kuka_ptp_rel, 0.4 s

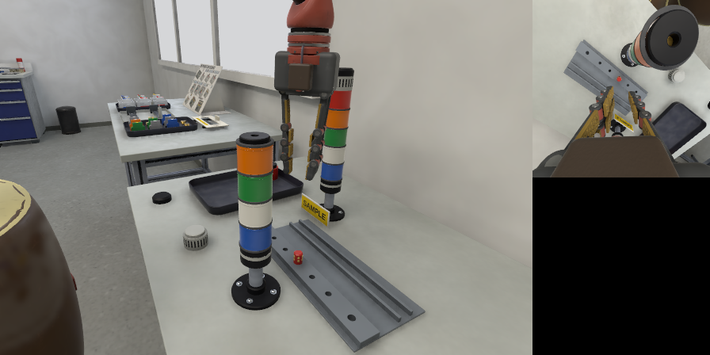R joints 31 12 30 91 1 47 130, 512 -283 226, -1 1 -100, -33 94 1, 30. Torso joints 212. Camera 93 -549 405, 71 58 -39, 63 -77 1

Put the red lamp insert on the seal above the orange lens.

PTP_REL {A1 0.35, A2 4.75, A3 2.92, A4 -1.20, A5 0.06, A6 -6.48, A7 -0.44}
